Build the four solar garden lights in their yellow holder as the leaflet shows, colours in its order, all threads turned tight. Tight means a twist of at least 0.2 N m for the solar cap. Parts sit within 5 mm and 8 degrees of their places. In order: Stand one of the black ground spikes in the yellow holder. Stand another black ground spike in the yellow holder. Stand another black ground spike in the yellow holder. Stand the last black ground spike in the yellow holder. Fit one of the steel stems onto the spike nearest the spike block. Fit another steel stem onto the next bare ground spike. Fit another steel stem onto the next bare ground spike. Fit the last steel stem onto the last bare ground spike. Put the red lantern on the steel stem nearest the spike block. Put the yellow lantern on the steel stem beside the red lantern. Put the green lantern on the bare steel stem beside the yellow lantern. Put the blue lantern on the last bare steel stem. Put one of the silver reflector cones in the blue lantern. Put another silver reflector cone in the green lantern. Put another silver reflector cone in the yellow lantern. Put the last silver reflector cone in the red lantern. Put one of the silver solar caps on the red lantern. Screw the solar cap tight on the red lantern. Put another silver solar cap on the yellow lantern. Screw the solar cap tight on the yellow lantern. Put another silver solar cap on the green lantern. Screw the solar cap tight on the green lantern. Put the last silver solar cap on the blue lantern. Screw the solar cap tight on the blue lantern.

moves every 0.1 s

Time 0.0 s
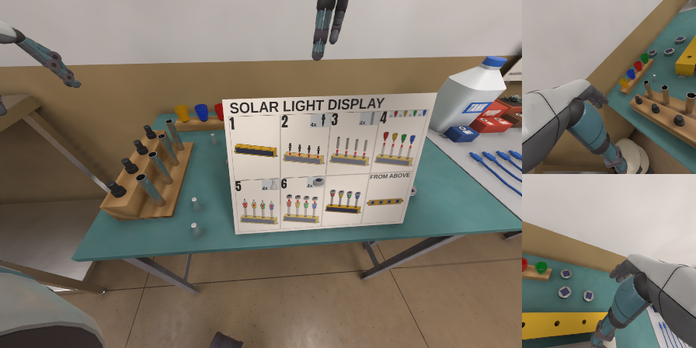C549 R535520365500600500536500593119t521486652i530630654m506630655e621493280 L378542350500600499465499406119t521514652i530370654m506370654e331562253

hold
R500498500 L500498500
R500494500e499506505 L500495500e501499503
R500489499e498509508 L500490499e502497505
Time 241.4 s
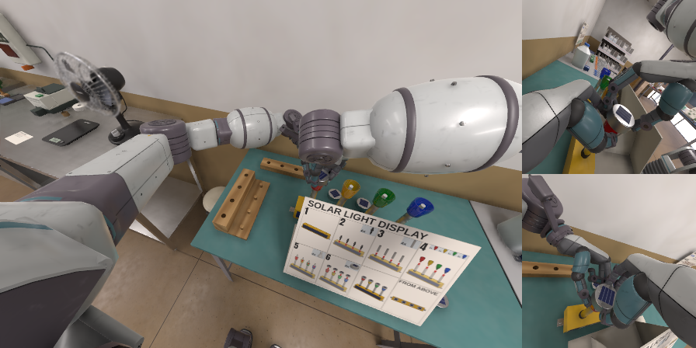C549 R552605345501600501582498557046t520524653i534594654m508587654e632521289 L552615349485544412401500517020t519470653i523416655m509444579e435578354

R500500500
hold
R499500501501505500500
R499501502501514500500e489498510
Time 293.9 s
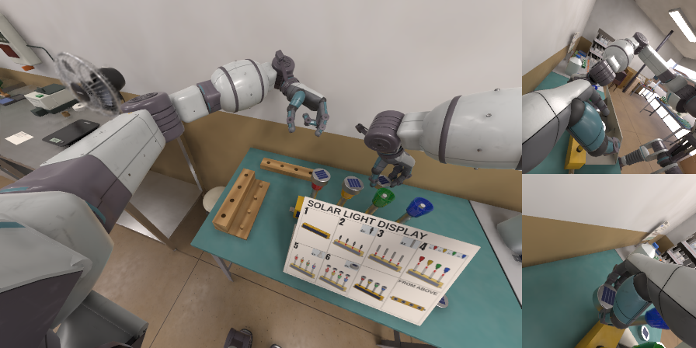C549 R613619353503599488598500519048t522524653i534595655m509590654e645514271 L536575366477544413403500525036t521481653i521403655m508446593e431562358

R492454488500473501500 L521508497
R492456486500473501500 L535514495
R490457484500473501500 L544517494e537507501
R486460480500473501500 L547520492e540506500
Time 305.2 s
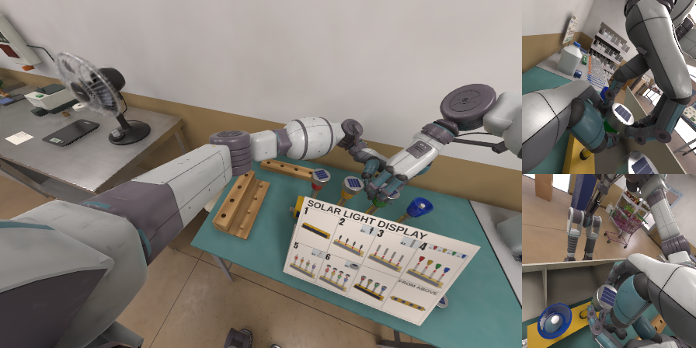C549 R598604331502600499405502470048t521524653i534594655m509591654e659524247 L599615331478543413403501525022t522472653i523415655m509444578e481583349

R502500499501555502500
R502500499501554501500e514499445
R501500499502548501500
R500499499502540501500e506493461
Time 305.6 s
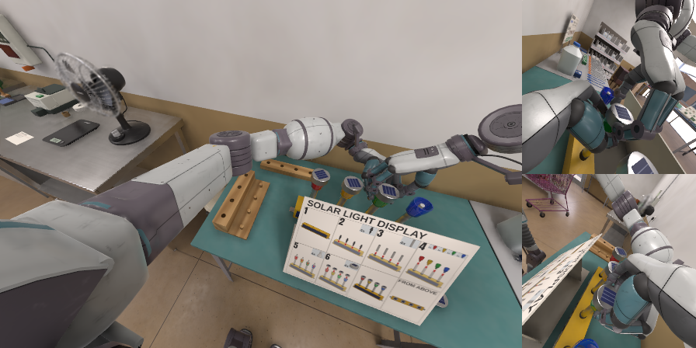C549 R599605331501600499409502542048t521524653i534594655m509591654e665523226 L599615332478543413403501525022t522472653i523415655m509444578e481584349

R500500499502536501500
R500500500502533501500t505531492
R500501499501530501500
R500500499501529500500
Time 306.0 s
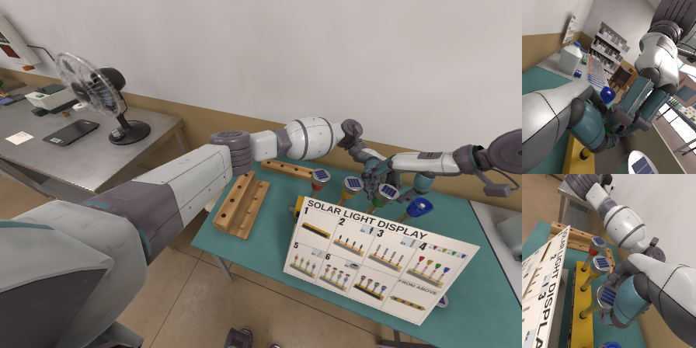C549 R599605331500600499439501579048t521524653i534594655m509590654e666520216 L599615332478543413403501525022t522472653i523415655m509444578e481584349

R499500499501528500500e502506487
R498500499501528500500e503516489
R499501499501529500500e503519493
R500499500502530500500
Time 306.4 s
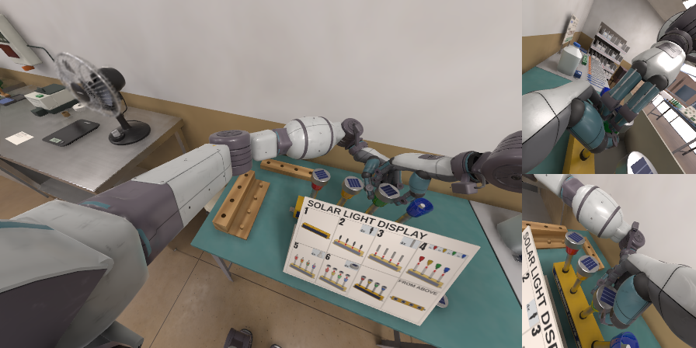C549 R599604330500600499477501597048t521524653i534594655m509590654e667524212 L599614332478544413403501525022t522472653i523415655m509444578e481583349

R499502499501531500500
R499499500501534499500
R498500500501538499500e496495527
R498501500500541499500
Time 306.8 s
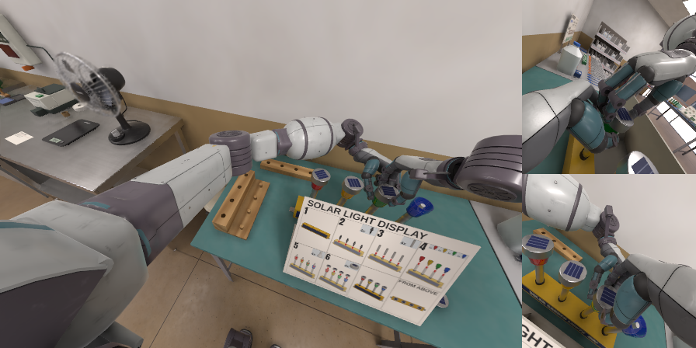C549 R599604330499600499529501596048t521524653i534594655m509590654e666525217 L599615332478543413403501525022t522472653i523415655m509444578e481584349

R498500500500545499500
R498502500500549499500e486491560
R498501501500553498500
R498500501499553498500t504526494i499486497m500490497e478493567
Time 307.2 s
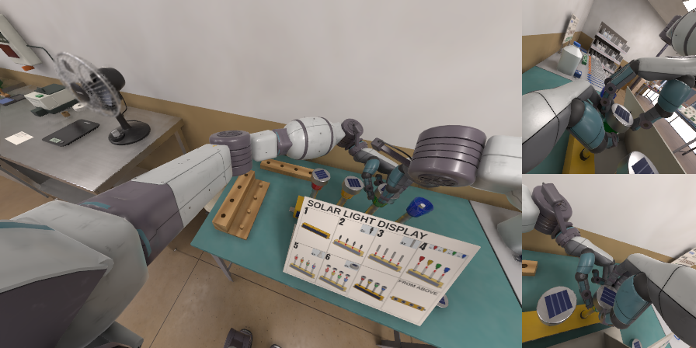C549 R599605329498600500586501551048t521524653i534594655m509590654e662522239 L599614332478543413403501525022t522472653i523415655m509444578e481583349

R498500500499535498500t501510498i499495499m500496499
Rt500499500i500501500m500501500
R500500499499503498500
Ri500501500
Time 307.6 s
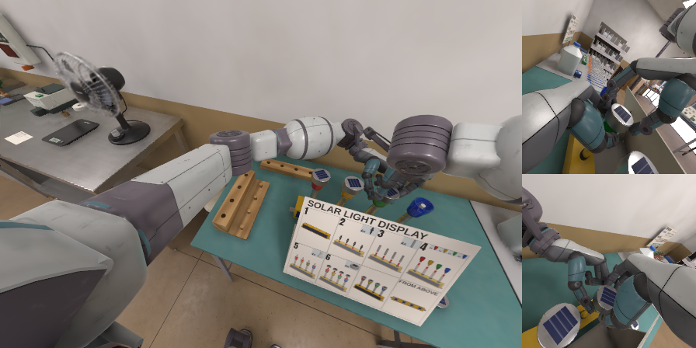C549 R598604329500600500595500531052t520521653i534595655m508592654e658521250 L599614331478543413403501525022t522472653i523415655m509444578e481583349

Rt501500500i500501500m500501500
Rt501498500i500503500m500502500
Rt501497500i500504500m500504500
Rt501497500i500502500
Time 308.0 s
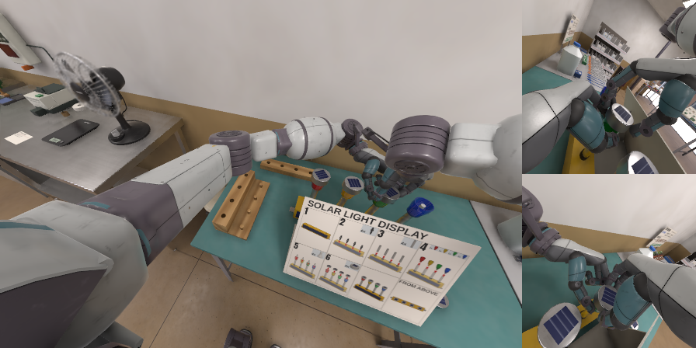C549 R598605329500600500595500532057t521519653i534598655m508595654e657521250 L599614331478543413403501525022t523472653i523415655m509444578e481583348

hold
Rm500499500
Rm500499500
Rt499500500
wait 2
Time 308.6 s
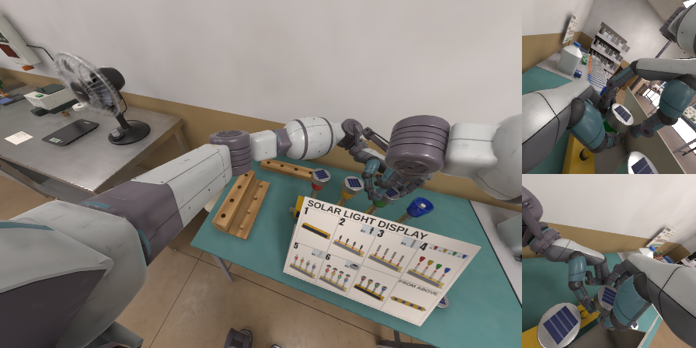C549 R598605329500600500595500532058t521518653i534598655m508595654e657521251 L599614331478543413403501525022t523472653i523415655m509444578e481583349

R501500501500476501500t500497500i500504500m500504500
R502500501500454501500t501501500i500499500m501502500e519503446
R503499498501448501500i500498500
R502498499502449501500e515507438
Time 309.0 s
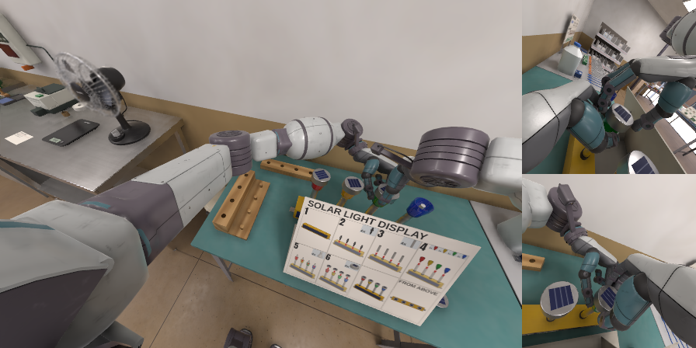C549 R599605330501600498567501574059t521518653i534598655m509596654e663522234 L599615332478543413403501525022t523472653i523415655m509444578e481583349

R501501500501453501500i500498500m500501501
R501500502501457502500
R501500503501461502500t500501500m500500501e505505463
R501499502501474502500t500504500i500496500m500496500
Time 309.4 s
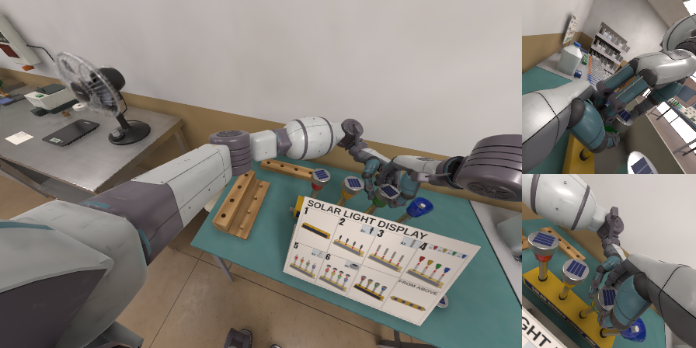C549 R599605330502600499508501600058t521519653i534597655m509597655e667525216 L599615332478543413403501525022t523472653i523415655m509444578e481583349

Rt500508500i500495500m500495500
R500501499501498502500t500499500i500495500m500494500
Rt500498500i499500500m500495500
Rt500509499i499496499m500496499
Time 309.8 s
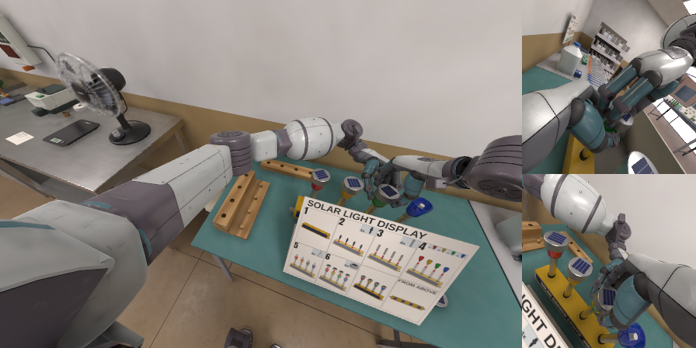C549 R599605331500600500499500600053t522519653i534593655m509592655e667526214 L599615332478543413403501525022t523472653i523415655m509444578e481584349

Rt501523496i499491498m500493497
Rt502534492i499485497m500488495
R500500500500501500500t503533492i499484497
R500500500500514500500i499483497m499486496e499507509
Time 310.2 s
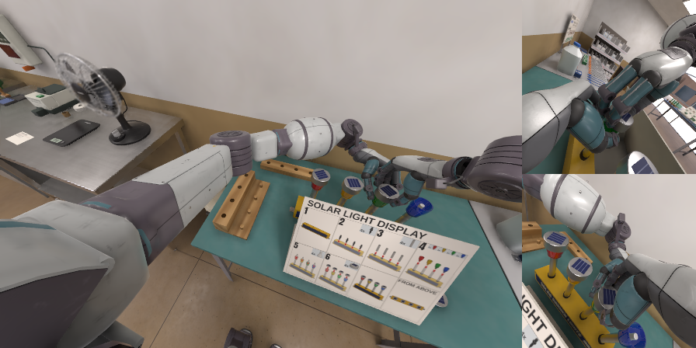C549 R599605331500600500500500600049t521523653i534593654m509591654e667526214 L599615332478543413403501525022t523472653i523415655m509444578e481584349

R500500499499531499500i498483497
R499501499500542499500
R499499500500546499500
R498500500500547499500e489494555
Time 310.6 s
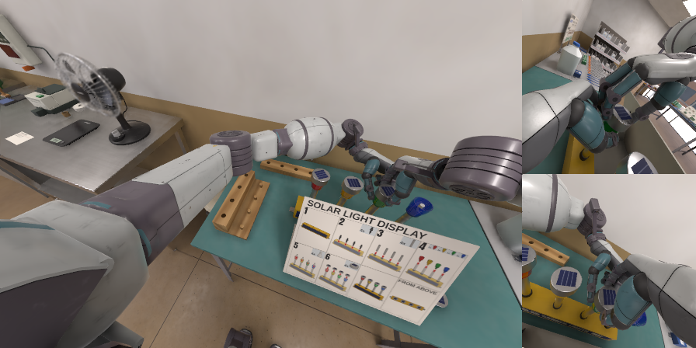C549 R599605330499600500551501586048t518523653i534592654m509591654e666527226 L599615331477543413403501525021t522471653i523414655m509444578e481583349

R499501500499547498500e484490561
R499500500499536498500t509532493e485487549
R499500500499518498500 Lt504471492i504532489
Rt513532493i497486497m499485496
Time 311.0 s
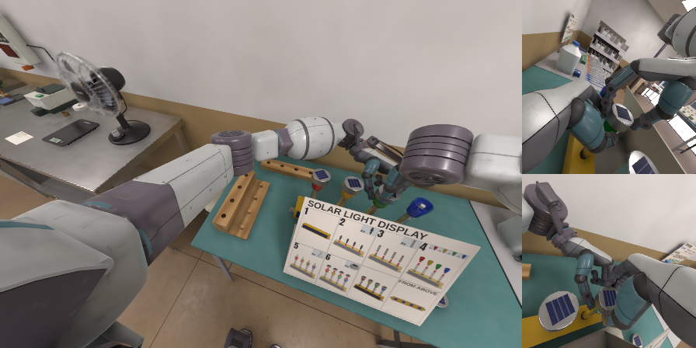C549 R599605330500600501585500552048t514523652i535591654m509592654e661523242 L599615331476543413404500526020t521469652i523414655m509444578e482583348

Rt514532493
R501499499t515533493
hold
Rt516533492
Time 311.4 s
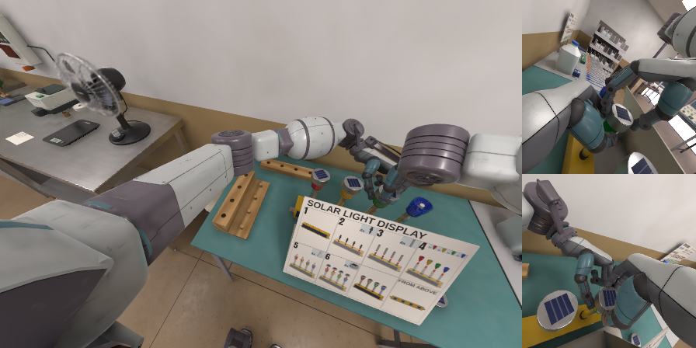C549 R598605330501600500585499552048t515523653i534591654m509592654e660523244 L599615331476543413404500527020t520469652i522414655m509444578e482583349

L500501502
hold
hold
L500500497
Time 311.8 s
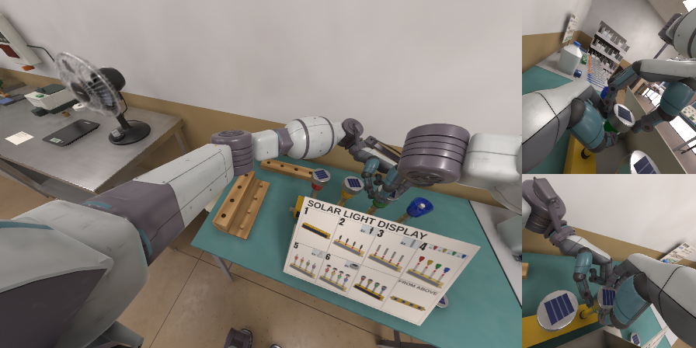C549 R599605329501600500586500552048t522522653i534592654m508590654e660523244 L599615332477543413403500526018t521468652i523416655m509444578e482583348

hold
Rt506524495i498489498m500491498 Lt504481495i503521494
Rt502507499i500497499m500497499 Lt501494499i501506499
Rt500499500i500501500m500501500 Lt500501500i500499500
hold
Rt501500500i500501500m500501500 Lt500501500
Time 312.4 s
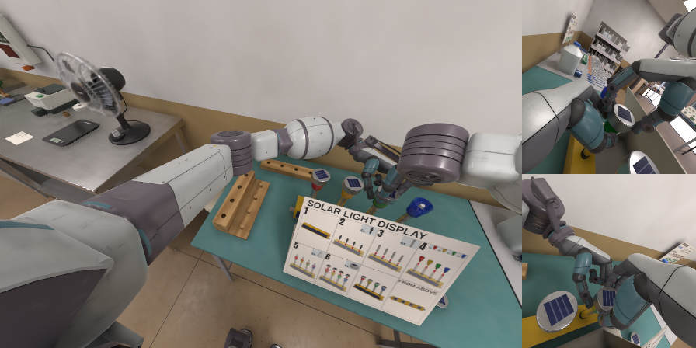C549 R599605330501600500586500551052t521519653i534593654m508591654e660523244 L599615332477543413403500525021t520470652i522414655m509444578e481583349

Ri500501500m500501500 Li500499500
R500500500t501498500i500504500m500504500 Lt501503500i500497500
Rt501496500i500505500m501507500 Lt501507500i499492499m500501505
Rt500497500 Lt502509500i499491499m500502509
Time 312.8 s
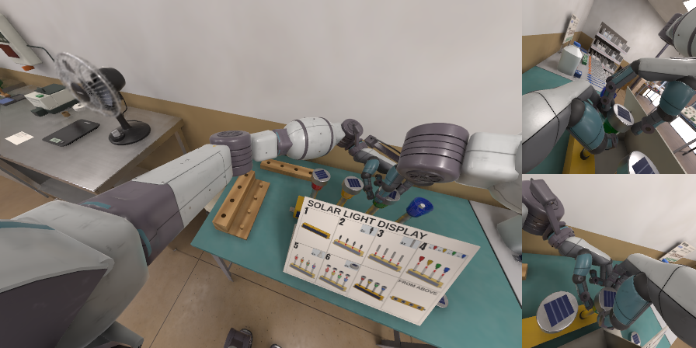C549 R599605330500600500586500551058t522517653i534596654m508595654e660523244 L599615332478543413403501525026t521473652i522410655m509445579e481584349

Rt499500500m501503500 Lt501505501i499495500m500502509
Rt499502500 Lm500500508
Li500501500m500499506
R500497500t500499500i500502500m500502500 L501499503t500502500i500499500
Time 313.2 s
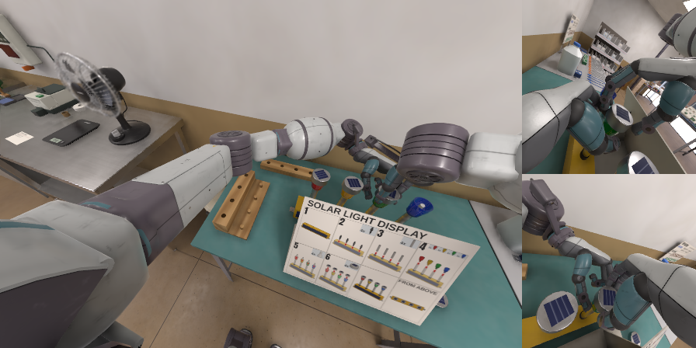C549 R599605330500600500586500551060t521517653i534598654m509598654e660523244 L599615332478543413403501525033t521479653i521405655m509446590e481584349

R500484500500499500500t500495500i500506500m500506500 L503493514i500498500
R502470500500496500500t500494500 L506486524m500500501
R506466500500487500500e506486474 L507481524m500500501e517481501
R512471498500479499500t500498500e511491458 L505482516
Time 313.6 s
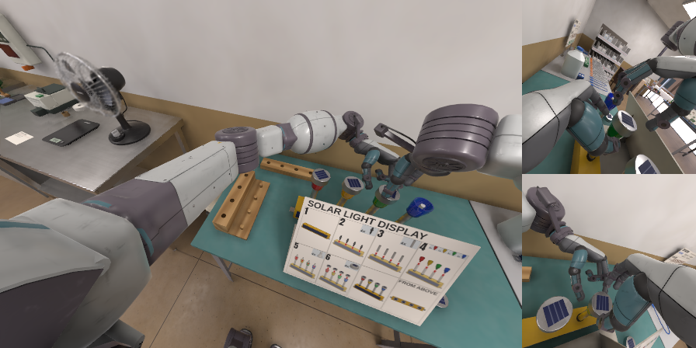C549 R600595330501600500581500558071t521512653i534603654m509604654e662519238 L601610340478543413403501525036t521481653i521403655m509446592e487579348

R522478496500474499500e513501445 L503488507
R530487494501472499500e512512437
R536497493501472499500e511519432 L500500500
R538504492501472499500
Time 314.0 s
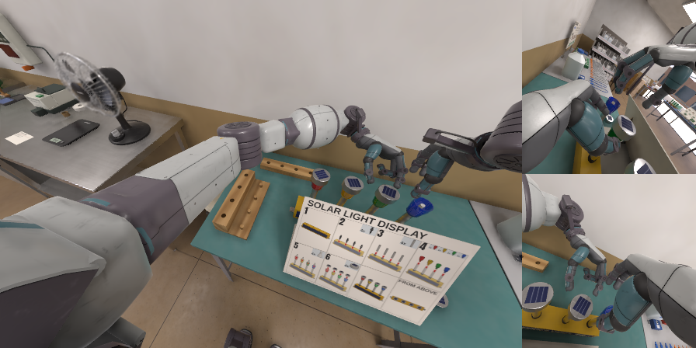C549 R611589328503600500552498585072t521512653i534604654m509604654e667523214 L602607342478543413403501525036t521481653i521403655m509446593e488577349

R537511492502472499500 L500500501
R536516491502472500500
R534518490502472500500
R533519490502472500500
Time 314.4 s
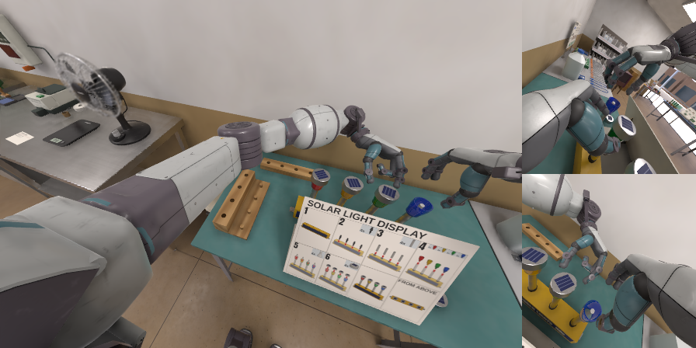C549 R626594325504600503513496599072t521512653i534604654m509604654e667532192 L602607342478543413403501525036t521481653i521403655m509446593e488577349

R531521490502473500500
R529521491502475500500 L500499500
R527520491502476500500 L504488500
R525521490502477500500 L508474499
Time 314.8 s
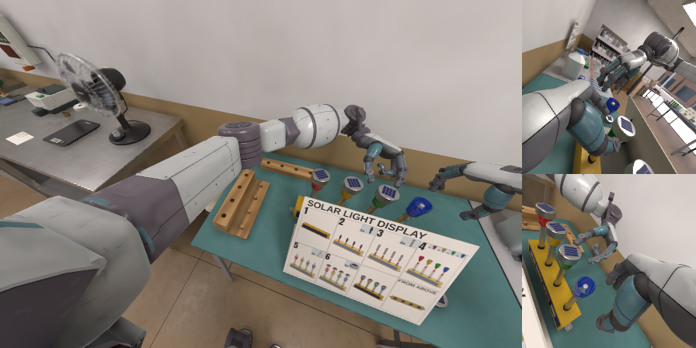C549 R638603320504600507474494596072t521512653i534604654m509604654e666537182 L603605342478543413403501525036t521481653i521403655m509446593e489576349

R524521490502477501500 L515466496
R524523488501476501500 L524470493
R524524488501475500500 L532478492e532483493
R523526486501474500500e503499511 L539495491
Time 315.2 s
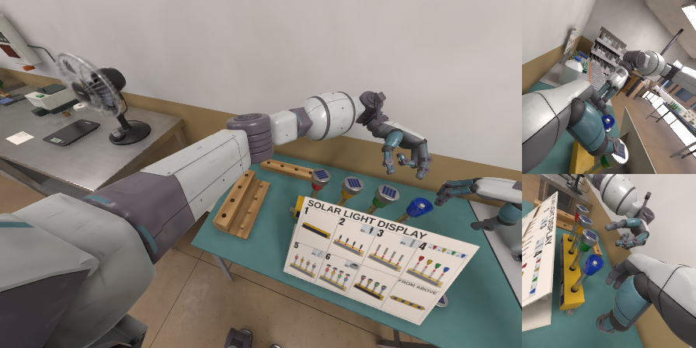C549 R648612316500599510442492581072t521512653i534604654m509604654e666539181 L612593340478544413403501525036t521481653i521403655m509446593e498569348

R523528485501473500500 L540513491501500501500
R521528485501472500500 L531528492
R518531482501472501500 L519533495
R515530481501472501500 L509533497
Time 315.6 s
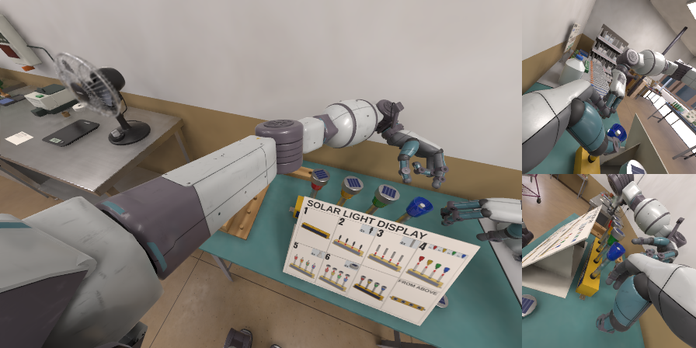C548 R656624309495599513415489551072t521512653i534604654m509604654e666538188 L625602336477544413403499525036t521481653i521403655m509446593e515569337

R512529480500472500500 L503524499
R508530479500471500500 L500513500
R505531476500471501500
R500530475500472501500e501503523 L500500500
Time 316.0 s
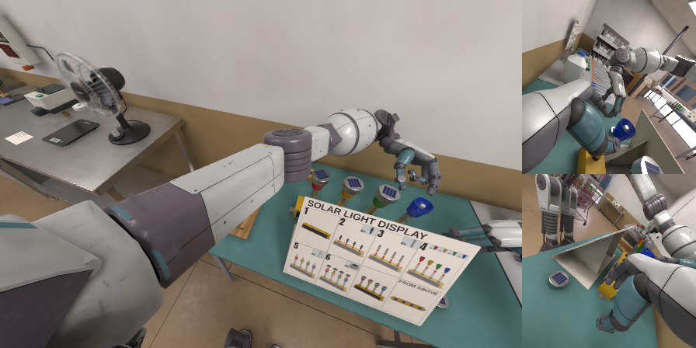C549 R660636299488599512402487511072t521512653i534604654m509604654e668541197 L626608336477544413403500525036t521481653i521403655m509446593e519572334

R496529474499472500500
R491527474499471500500
R486525473499471500500
R482522474499471501500
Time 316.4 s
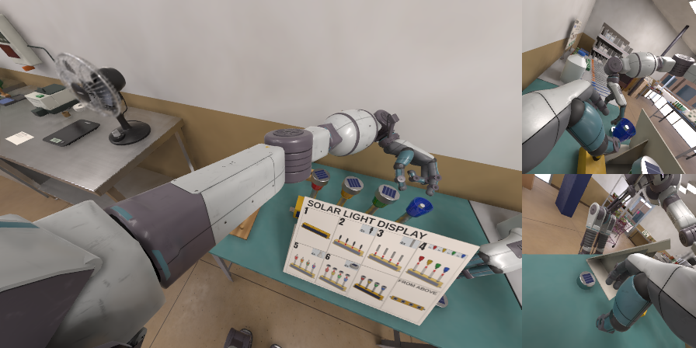C549 R657648288483598507406486470072t521512653i534604654m509604654e668544204 L626609336477544413403500525036t521481653i521403655m509446593e519572334

R479519474499471501500e500502514
R477517474499471501500e500502512
R476514477499472500500e500508507
R477511480498476500500 Le500498500
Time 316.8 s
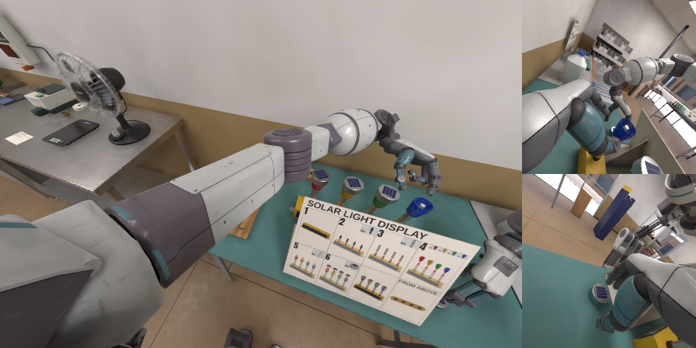C549 R647655277479598500426484435072t521512653i534604654m509604654e668545208 L626608336477544413403500525036t521481653i521403655m509446593e518572334

R481507485498481500500
R490503493499490500500
R497503496499497500500
hold
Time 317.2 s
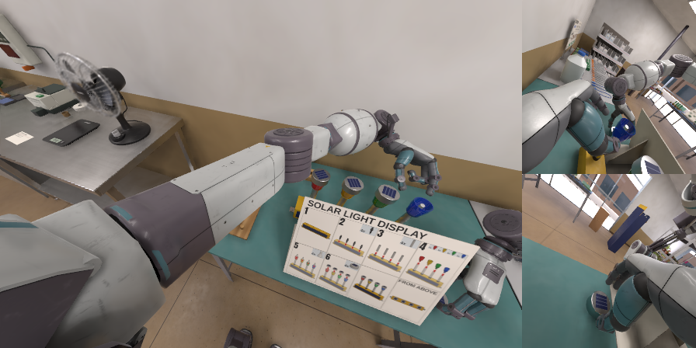C549 R643657273480598495438483423072t521512653i534604654m509604654e668546210 L626609336477544413403500525036t521481653i521403655m509446593e519572334

R500499500
hold
hold
hold
L500499499
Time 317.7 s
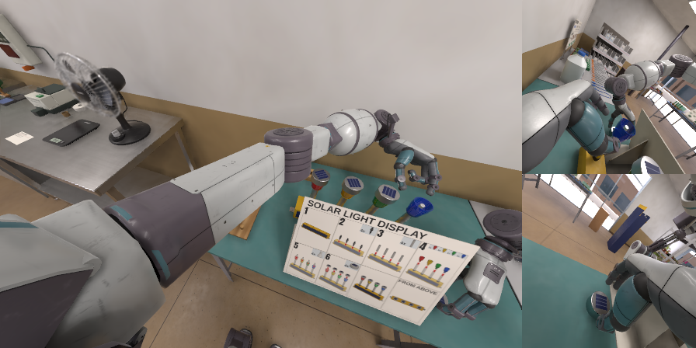C549 R642657273480598495438483423072t521512653i534604654m509604654e668546210 L626608336477544413403500525036t521481653i521403655m509446593e519571334

R500500500
hold
hold
R499508499t500503500i500498500m500498500
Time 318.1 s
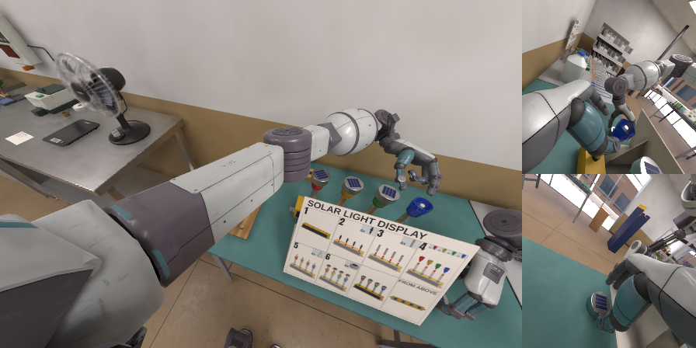C549 R642657273480598495438483423072t521512653i534604654m509604654e668546210 L626608336477544413403500525036t521481653i521403655m509446593e518571334

R498516499t500504500m500499500
R498520498t501512499i500494500m500495500
R499518499t500501500i500499500m500500501
R499511499m500499500
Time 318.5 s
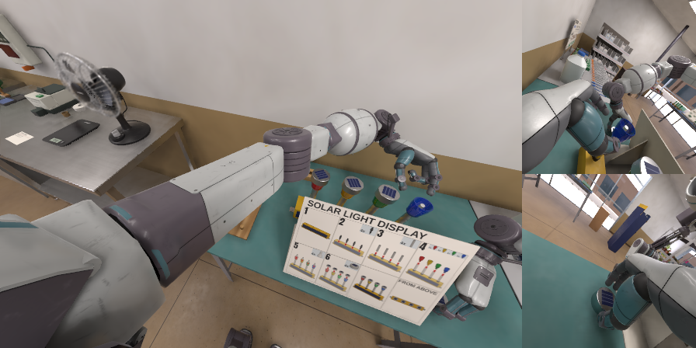C549 R642664273480598495438483423060t522520653i534599654m509601654e667549212 L626608336477544413403500525036t521481653i521403655m509446593e518571334

hold
Rt499493500
R500504500
Rt499497500i500498500m500499500
